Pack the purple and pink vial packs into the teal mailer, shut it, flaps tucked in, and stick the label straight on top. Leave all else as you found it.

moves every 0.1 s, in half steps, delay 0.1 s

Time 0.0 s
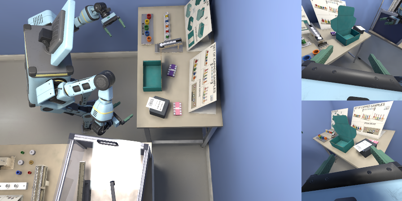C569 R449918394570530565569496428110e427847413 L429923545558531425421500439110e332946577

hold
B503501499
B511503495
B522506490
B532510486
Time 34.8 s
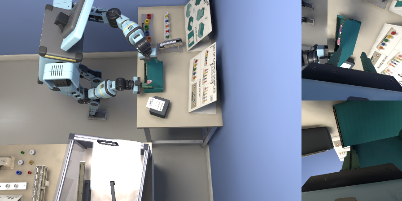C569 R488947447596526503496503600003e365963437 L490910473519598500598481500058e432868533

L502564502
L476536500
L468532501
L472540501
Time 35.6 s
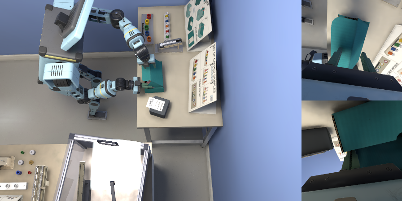C569 R488948447596526503496503600003e364963437 L486930474519598500598481500057e435879539

L516538500
L518528500500500498485
L516520502
L512516500
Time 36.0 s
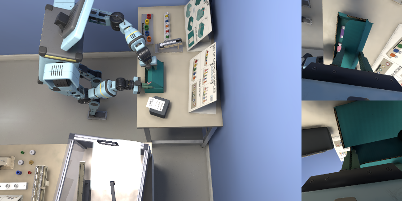C569 R489948447596527502497503600003e365962437 L490936474519598500598481500043e434882537

L508514500
L504508500
hold
hold
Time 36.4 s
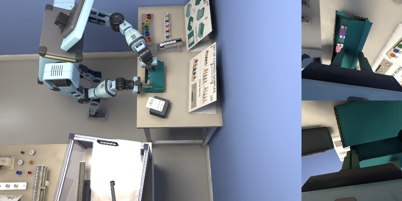C569 R489948447596527502497503600003e365962437 L491937474519598500598481500043e434883536

R498498502502498498513
hold
hold
hold
R484498498
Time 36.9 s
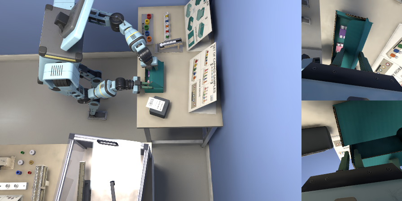C569 R488947447597526503496502600016e365962437 L491938474519598500598481500043e434883536

R452490497
R438484497
R448486499
R468492495
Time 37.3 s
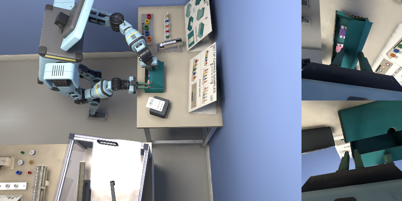C569 R480945447597526503496502600016e357963436 L491938474519598500598481500043e434883536

R488498488
R499498466
R505494434
R503496428486498502518 L498508502502500492500
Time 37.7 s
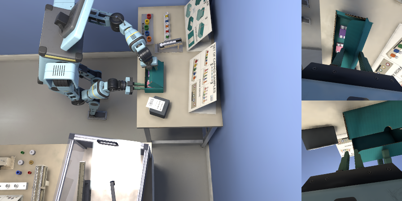C569 R476944443597526503496502600016e354963433 L491938474519598499598481500043e434883535

R499502452462496509500 L490518502502500476500
R496506476444494513500 L482528502499500464500
R494508484438494513500 L482534502497500460500
R494510484440494513500 L482536500499500460500e503542538
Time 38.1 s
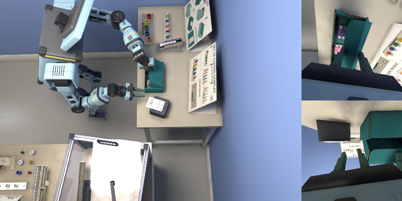C569 R476944432595531499492526596034e356962419 L488940474534594500594466500043e435885543

R496508484444494513500 L484534500499500464500e492588526
R498506484448494511500 L488530500497500470500e482610518
R496506484444494511500 L494518500498502492500e484570506
R494508484440494513500 L494510500502504516500
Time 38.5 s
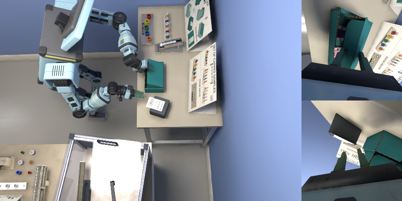C569 R475945428592536489485563576034e360960409 L485947474558581499581442500043e434900549

R496506482438494513500 L494508500503502530500
R496508482438494515500 L490514500501500534506
R494508482438494515500 L488512500501500536500
R496504482440494513500 L488508500501500538514
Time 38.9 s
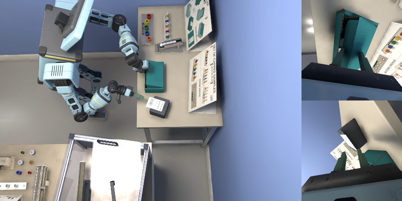C569 R473947425590537476474588539034e363957401 L483949474544590499590456498050e433902547

R498504488462496509500 L484508500501500534500
L480510500501500530510
R500500500498500500500 L478516502502500522500
L484520502502500514500
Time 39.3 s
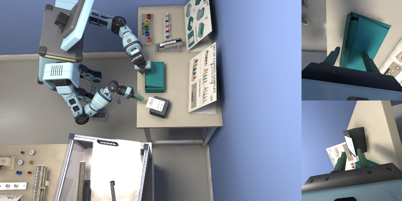C569 R472948422588534468468594512034e365955397 L480950474520598499598480498074e433901542

L488524500500500508500
L494524500
L498524500
L500524500
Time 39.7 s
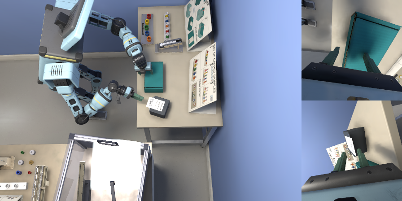C569 R473947422588534468468594512034e365955397 L478955474514599499599486498074e432903541

L500518500
L500508500
L500476500
L500442500
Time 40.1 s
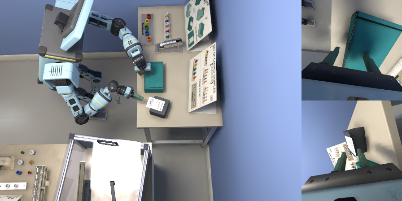C569 R472947422588534468468594512034e365955397 L478956474515599499599485498074e432904541

L500444500
L498478502
hold
hold
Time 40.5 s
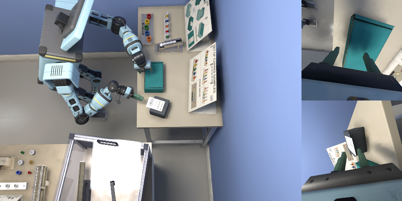C569 R472947422588534468468594512034e365955397 L477948474514599500599486498074e433900541

hold
hold
R528514491500498500500 L530480515484482500460
R556526483 L561460533468464503460
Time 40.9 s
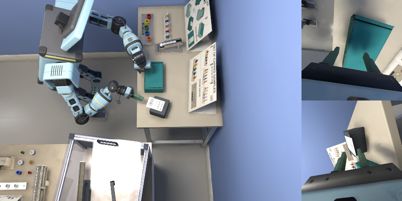C569 R475949421589534468468594512034e366955397 L480946475514599496599486504064e433900543

R554522485500498502500 L575452545460458503460
R536514489500498502484 L575454543460458503460
R516502494 L575452541460456503465
R504496498500500500486 L569454537462460503500
